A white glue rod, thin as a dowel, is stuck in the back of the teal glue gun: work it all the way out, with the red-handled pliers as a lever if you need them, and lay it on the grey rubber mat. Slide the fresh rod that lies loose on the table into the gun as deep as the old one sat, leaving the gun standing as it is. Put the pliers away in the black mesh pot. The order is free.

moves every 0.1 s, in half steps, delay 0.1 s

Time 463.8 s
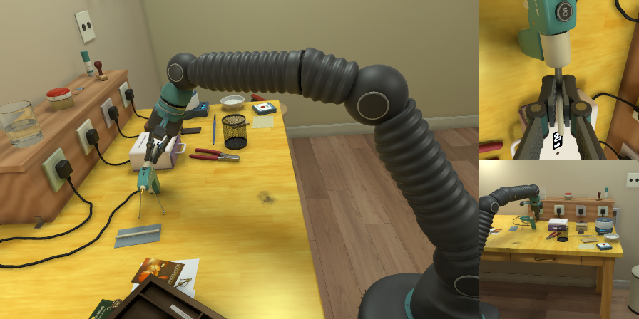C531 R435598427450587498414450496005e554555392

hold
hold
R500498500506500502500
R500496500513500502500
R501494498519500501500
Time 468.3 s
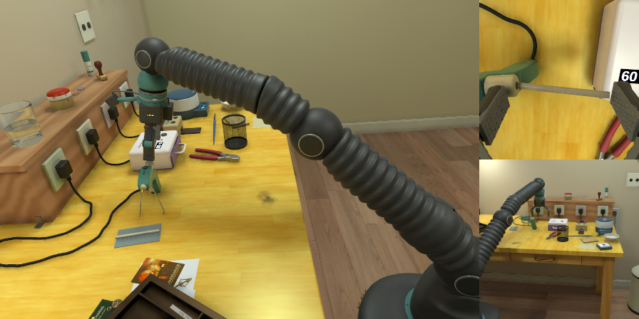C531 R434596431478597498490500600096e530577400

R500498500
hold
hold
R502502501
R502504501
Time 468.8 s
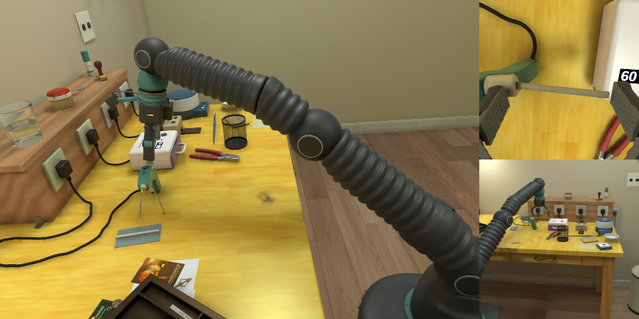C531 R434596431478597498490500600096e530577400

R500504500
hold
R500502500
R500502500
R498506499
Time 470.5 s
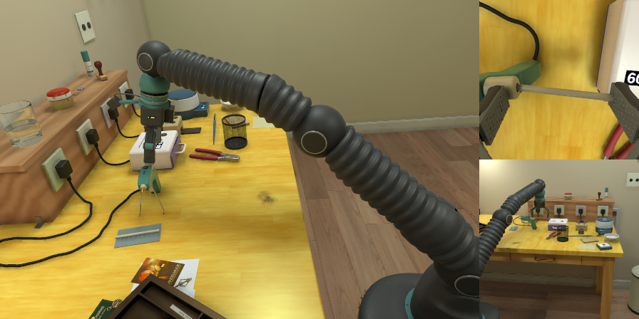C531 R434598431477597495491503600096e532575400

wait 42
R494522501507498497493
hold
hold
R496522499
hold
hold
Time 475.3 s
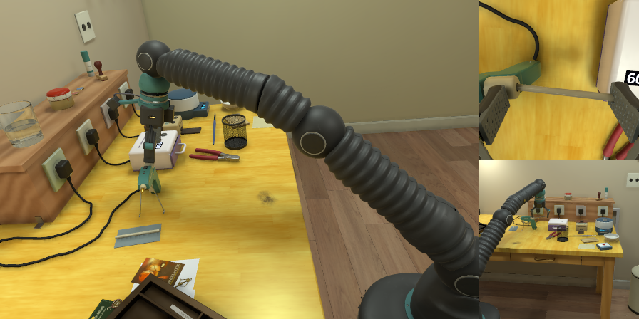C531 R434598431477597495491503600095e531575400

hold
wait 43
R494522501506500499490
hold
R496522499
R495522496
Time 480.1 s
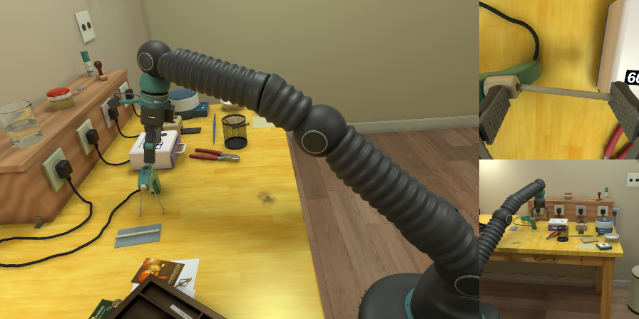C531 R435598431477597495491503600093e532575400

R495524496507498497488
R495524496
R494524498
R494524498
R492524497
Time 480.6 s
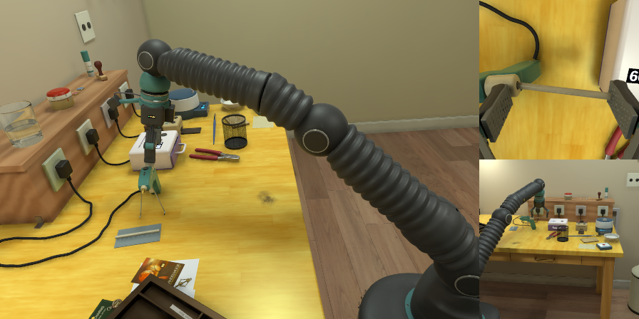C531 R435597430477597495490503600091e532574400

hold
hold
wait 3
R494526498504500498500
R494526498501498498500
R492528497500498497500
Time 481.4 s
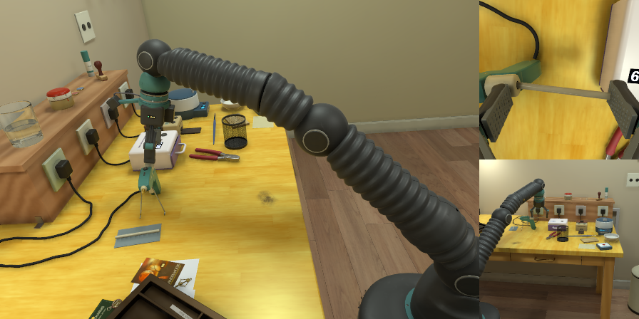C531 R435597430477597494490504599090e532574400

R492528497498498496500
R492526497497498498500
R494526498498498499500
R494524498501498498500
hold
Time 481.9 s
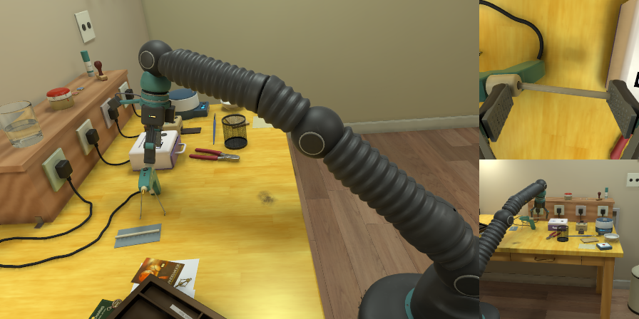C531 R435598429477597487489510599090e531577402

R492522497
hold
hold
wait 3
R494526498500498497500
R494528498494496498500
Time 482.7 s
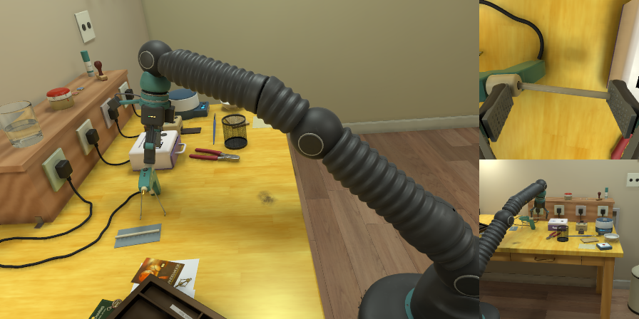C531 R435598429478596486488512599090e530578402

R493530500492496497500
R491528499495496496500
R493524500504498498500
R493520500516502499500
R493516500523504499500
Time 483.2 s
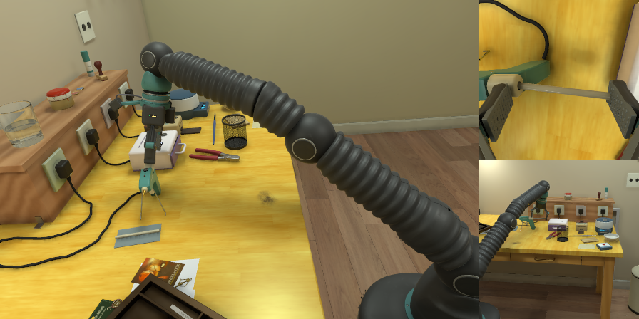C531 R435599428478596482488516598089e529580403

R494518501520502500489
R493522500510500500500
R493526500498496499500
R491530499491496496500
R490530500491496496500
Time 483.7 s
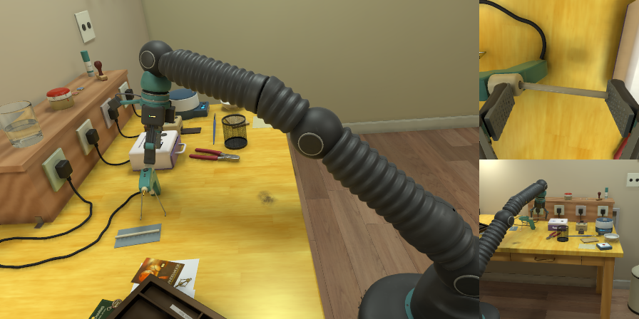C531 R435598428478596482488516598087e529579403

R492526501502498497500
R492520501516502499500
R493518500523504499500
R494518501522502501500
R493522500511500498500
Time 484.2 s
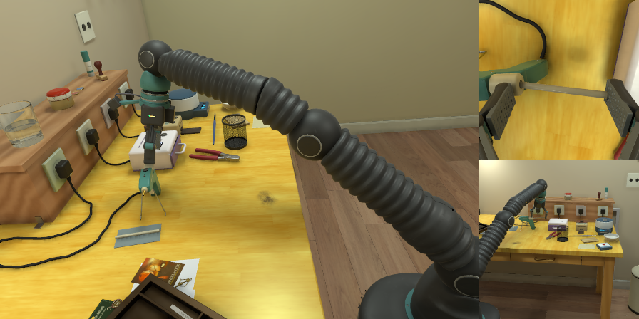C531 R435598428478597487489510599086e531576401

R492526501501498498500
R492528501497498498500
R492528501497498498500
hold
hold
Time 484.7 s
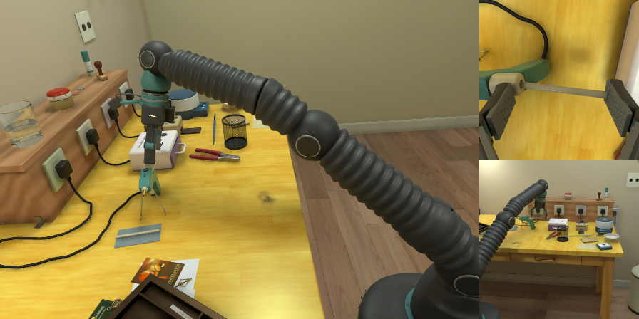C531 R435598428478596481487516598086e529579403

hold
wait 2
R493528500498496499486
R491530499491496499500
R490526500500498500500
R492520501513502502500
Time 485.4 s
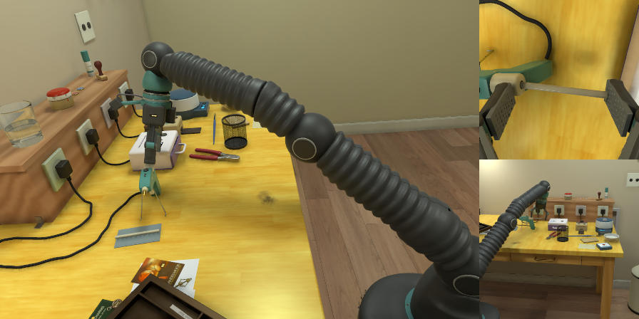C531 R435599428478594476486522597086e528581405

R493516503522504504500
R494518501522504504500
R493524500509500501500
R492530501496496499500
R490532500488494499500
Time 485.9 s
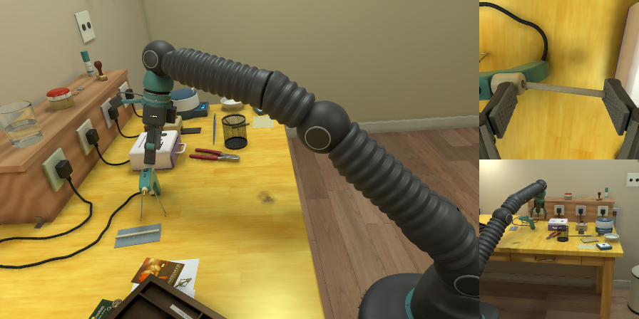C531 R435598427475595481486516598082e533575402

R492532501490496497500
R490528503501500498500
R493524503516502499500
R493520503524504500500
R493522503523504499500
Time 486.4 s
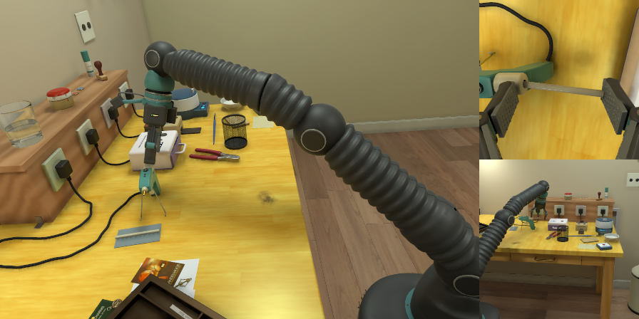C531 R435598427474595481486516598080e533574402

R492526501508502499500
R490532503497498498500
R490534503490496497500
R490534503491496496500
R492528501502500497500
